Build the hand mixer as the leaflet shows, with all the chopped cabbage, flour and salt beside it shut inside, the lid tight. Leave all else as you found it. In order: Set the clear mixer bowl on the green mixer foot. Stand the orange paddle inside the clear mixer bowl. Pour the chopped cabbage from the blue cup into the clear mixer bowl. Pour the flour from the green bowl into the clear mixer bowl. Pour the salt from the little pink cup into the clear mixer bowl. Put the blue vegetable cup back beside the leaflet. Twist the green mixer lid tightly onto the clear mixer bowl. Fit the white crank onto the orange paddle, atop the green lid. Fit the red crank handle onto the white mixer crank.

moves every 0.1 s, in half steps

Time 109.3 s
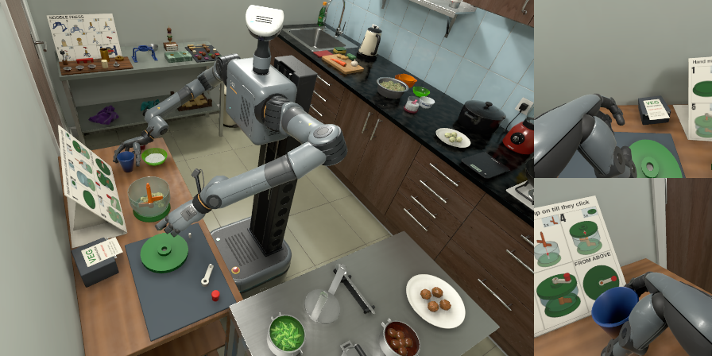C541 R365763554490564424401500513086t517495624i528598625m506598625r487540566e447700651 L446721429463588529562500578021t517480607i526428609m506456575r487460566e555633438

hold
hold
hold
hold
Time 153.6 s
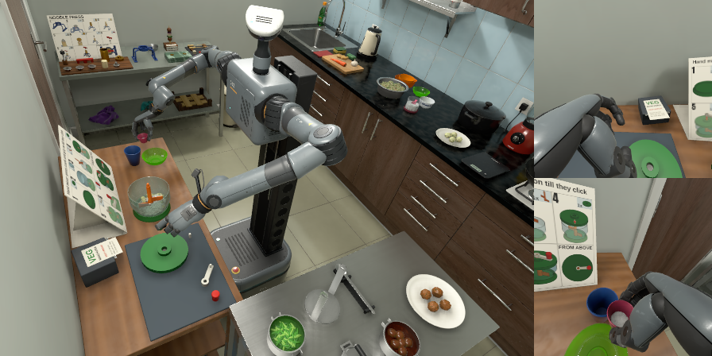C541 R382743574503593462403512519032t517520624i526571625m506567625r486542556e449676665 L446721429463588529562500578021t517480607i526428609m506456575r487460566e555633438

R545470420506518489500e455554460
R547474420506518489500e450560447
R546478418506518489500e446566434
R546482418506518489500e445566421
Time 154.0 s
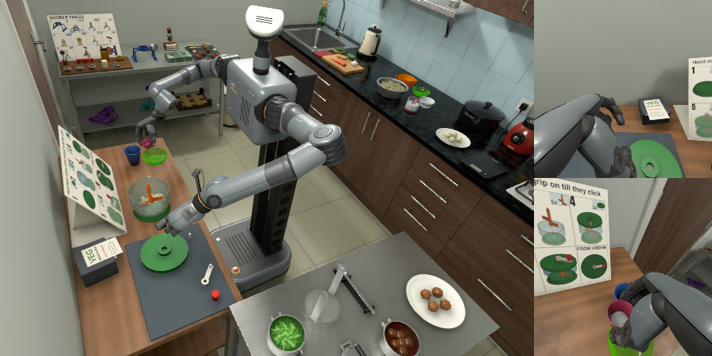C541 R392737556505594465408518534032t517520624i526571625m506567625r486542556e438689654 L446721429463588529562500578021t517480607i526428609m506456575r487460566e555634438

R546484418506516489500
R548486417506516489500e434534404
R548488417506518489500e425508399
R547490420506518489500e427494394
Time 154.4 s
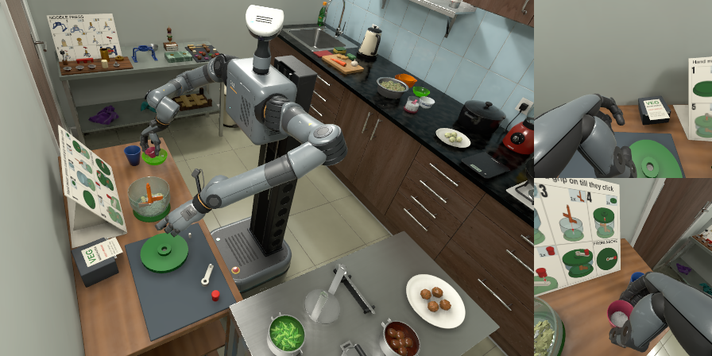C541 R402735539509594468415524547032t517520624i526571625m506567625r486542556e424697633 L446721429463588529562500578021t517480607i526428609m506456575r487460566e555633438

R546490418506518489500e434488389
R544492419506518489500e445484389
R546496418506518489500e455478387
R547498420504518490500e466474388
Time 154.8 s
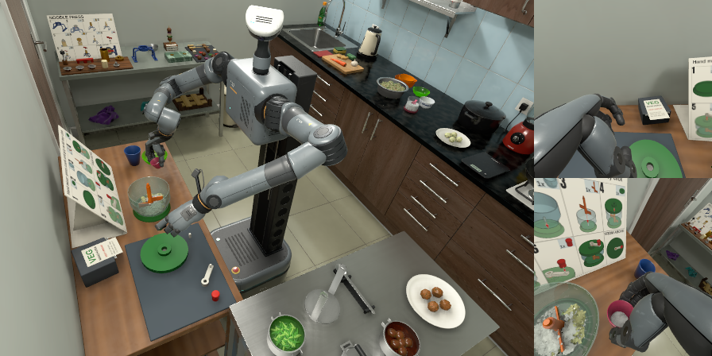C541 R412734521512595471424528559032t517520624i526571625m506567625r486542556e411694609 L446721429463588529562500578021t517480607i526428609m506456575r487460566e555633438

R546502418504518490500e478472390
R547506420506518489500e487470392
R545512422506518489500e496468398
R541516428504518490500e501466409
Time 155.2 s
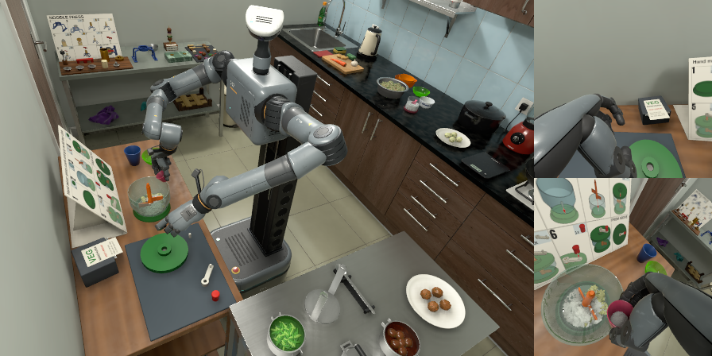C541 R422736503516595474436530571032t517520624i526571625m506567625r486542556e407687584 L446721429463588529562500578021t517480607i526428609m506456575r487460566e555633438

R531516444501514493500e504470431
R521512463500508496500e506480456
R510506483500504496500e504490479
R503502497
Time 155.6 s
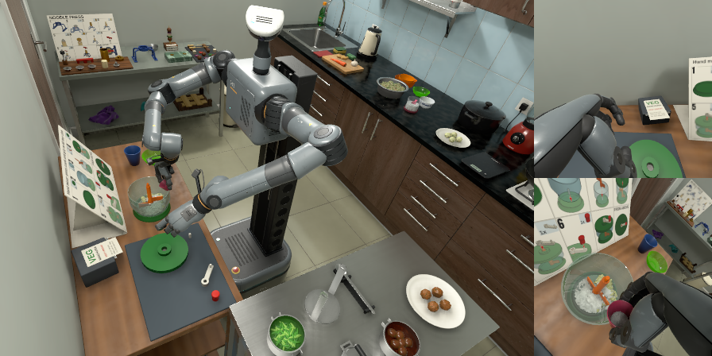C541 R425738496518595474442531575032t517520624i526571625m506567625r486542556e408682573 L446721429463588529562500578021t517480607i526428609m506456575r487460566e555633438

hold
hold
hold
hold
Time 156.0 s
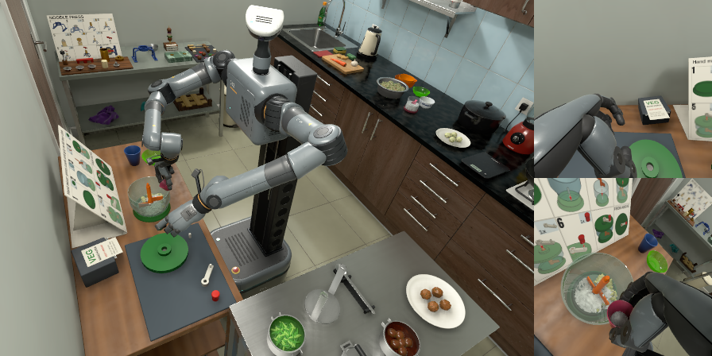C541 R425739496518595474442532575032t517520624i526571625m506567625r486542556e408682573 L446721429463588529562500578021t517480607i526428609m506456575r487460566e555633438

R499500498500504496500
R497500497500508489500e497492499
R496502495500512480500e494486500
R495502493501516476500e494488502
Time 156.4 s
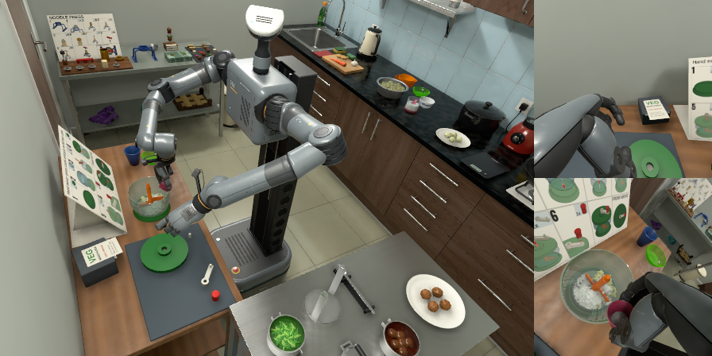C541 R425739495526593472451537579032t517520624i526571625m506567625r486542556e408681573 L446721429463588529562500578021t517480607i526428609m506456575r487460566e555633438

R494500492499518472500e495492504
R492498492497520471500e498502510
R492498492496520469500
R492498492494518470500
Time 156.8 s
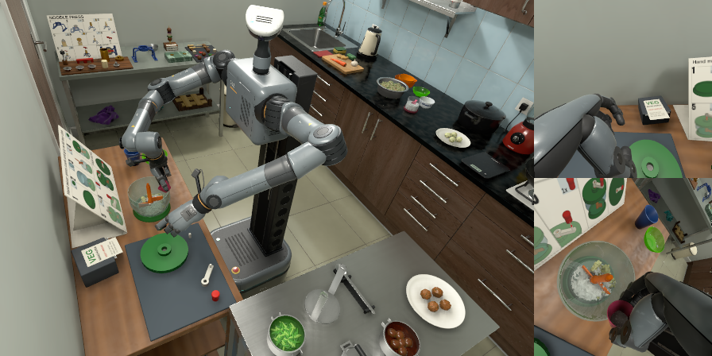C541 R424738493541584465472548583032t517520624i526571625m506567625r486542556e408682575 L446721429463588529562500578021t517480607i526428609m506456575r487460566e555633438

R492498492494518470500
R493498494492520471500t503517496
R493500494490520472500
R491500495490518472500
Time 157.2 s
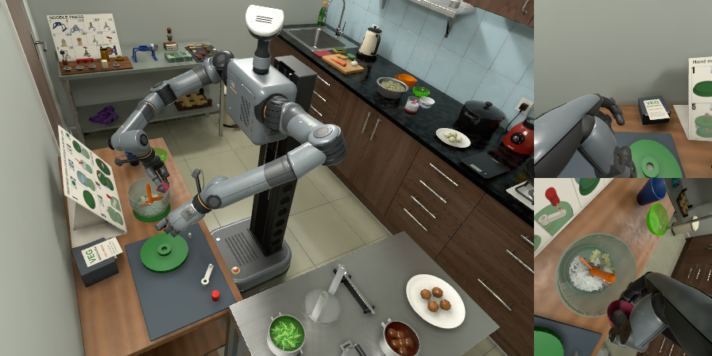C541 R423738491553571454496557582032t518521623i526571625m506567625r486542556e409686578 L446721429463588529562500578021t517480607i526428609m506456575r487460566e555633438

R490500496490518472500
R490500496488520472500
R491502495487520473500
R491502495487518473500
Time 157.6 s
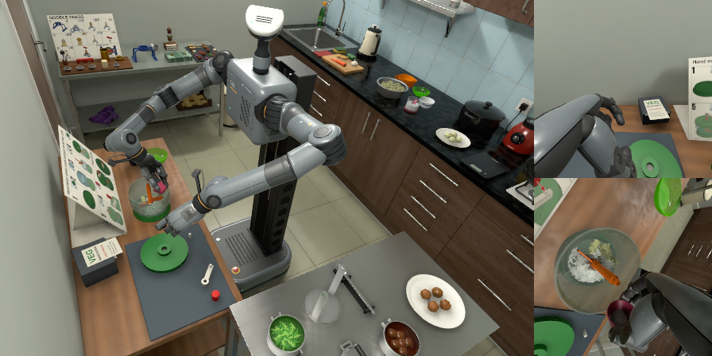C541 R421737489558555440520562576032t518521623i526571625m506567625r486542556e410692583 L446721429463588529562500578021t517480607i526428609m506456575r487460566e555633438

R490500498487518473500
R490500498485520474500
R491500499483520475500
R491500499483520475500
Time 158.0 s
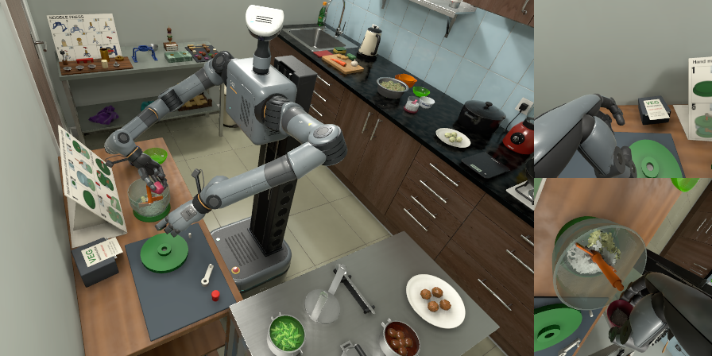C541 R419736488557535426543564564032t518521623i526571625m506567625r486542556e413698588 L446721429463588529562500578021t517480607i526428609m506456575r487460566e555633438

R491500499482518477500t501516497
R491498499480518478500t500517497i499490498
R492498501480520478500
R492498501480520478500
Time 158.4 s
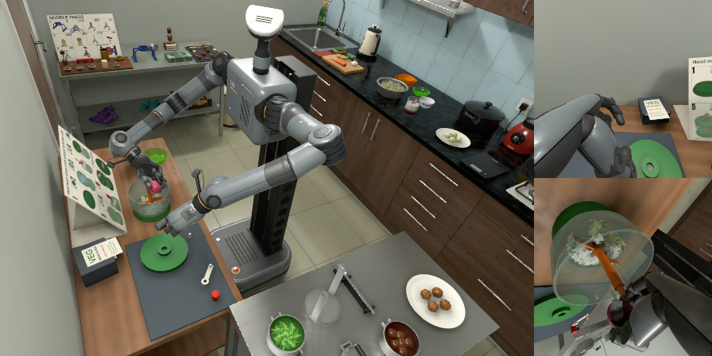C541 R416735488550514414562564546032t517520624i526571625m506567625r486542556e418705593 L446721429463588529562500578021t517480607i526428609m506456575r487460566e555633438

R492496501478518479500
R492496501478518479500
R494496500476520480500
R494494500477520481500
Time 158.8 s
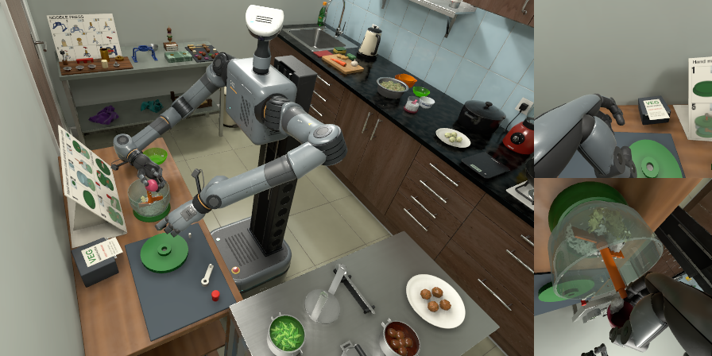C541 R414733488538491408576559526032t516520624i526571625m506567625r486542556e425711597 L446721429463588529562500578021t517480607i526428609m506456575r487460566e555633438

R494494502478518483500
R494492502478516483500
R496494502482514488500
R498496501488510492500
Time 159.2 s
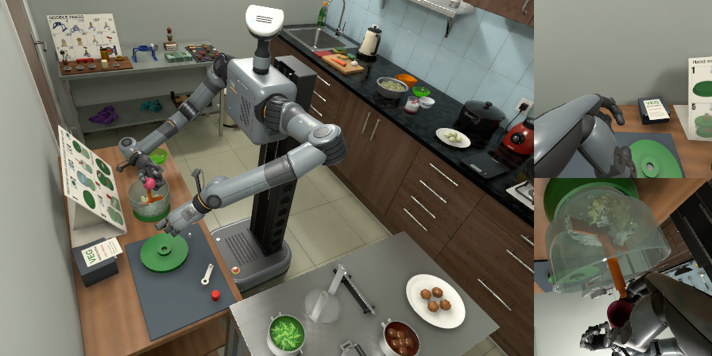C541 R413731488526475407584553509032t516520624i526571625m506567625r486542556e432717600 L446721429463588529562500578021t517480607i526428609m506456575r487460566e555633438

R500498500491506495500
R500500500497502499500
hold
hold
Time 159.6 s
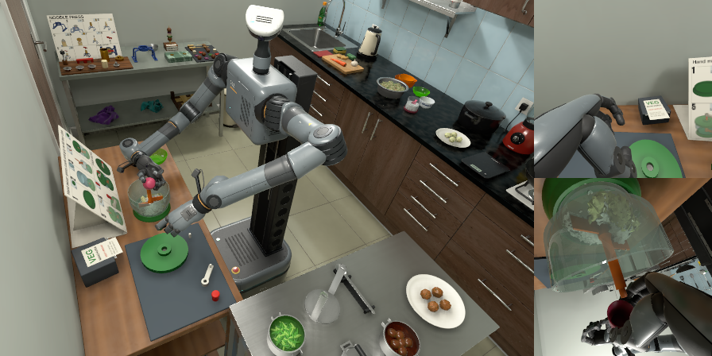C541 R413731488524472407585552506032t516520624i526571625m506567625r486542556e434718600 L446721429463588529562500578021t517480607i526428609m506456575r487460566e555633438

hold
hold
hold
R501498502504496505500
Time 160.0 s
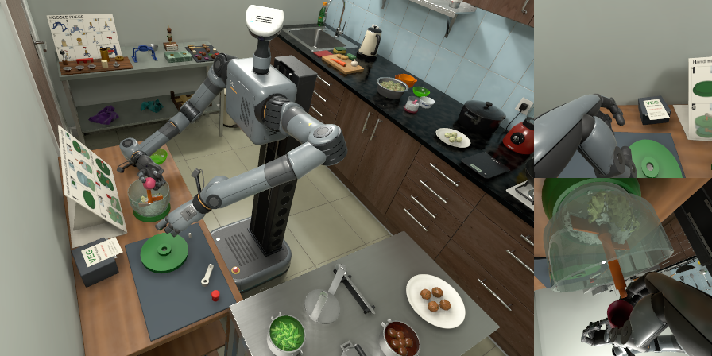C541 R413731488524473407585553507032t516520624i526571625m506567625r486542556e434718600 L446721429463588529562500578021t517480607i526428609m506456575r487460566e555633438

R503498501508492510500
R504498498514488513500
R506498498520484517500
R508496499527478523500
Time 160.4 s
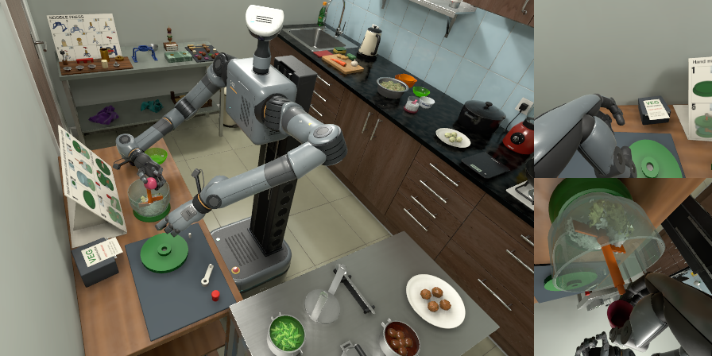C541 R414731488536488408576560522032t516520624i526571625m506567625r486542556e428714600 L446721429463588529562500578021t517480607i526428609m506456575r487460566e555633438

R510496498531474526500e453460476
R510496498532472530500e454456467
R512496497535472531500
R512496497534472534500
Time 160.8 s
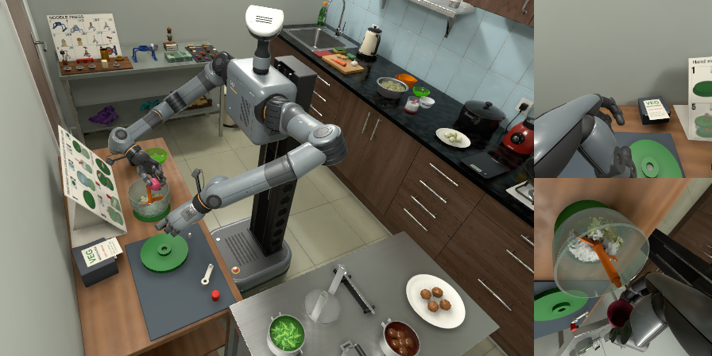C541 R417732488553521418554566552032t516520624i526571625m506567625r486542556e418704594 L446721429463588529562500578021t517480607i526428609m506456575r487460566e555633438

R513496499531472537500
R512496504525472539500
R513496505522472541500
R514498507522472541500
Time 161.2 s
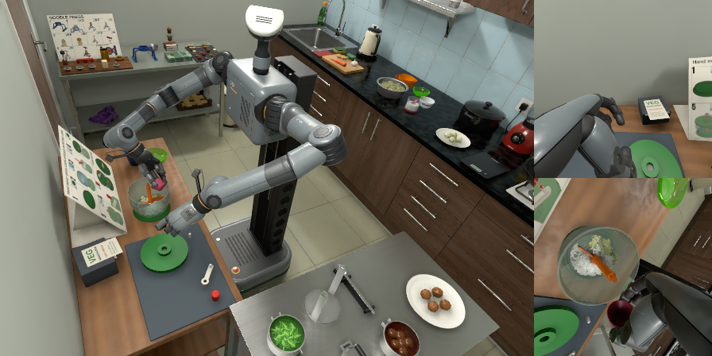C541 R420733489557552437521565573032t516520624i526571625m506567625r486542556e410693586 L446721429463588529562500578021t517480607i526428609m506456575r487460566e555633438

R514498507522472541500
R514498507520470542500
R512500512518470542500
R496504536513470540500
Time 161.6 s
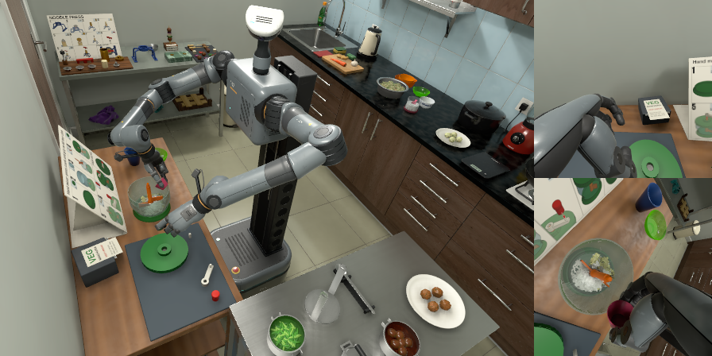C541 R422734493548577458484555582032t516520624i526571625m506567625r486542556e407684579 L446721429463588529562500578021t517480607i526428609m506456575r487460566e555633438

R477506564504472535500
R461508583496472528500
R454508591492472523500e483484594
R451504594492474523500e489482602
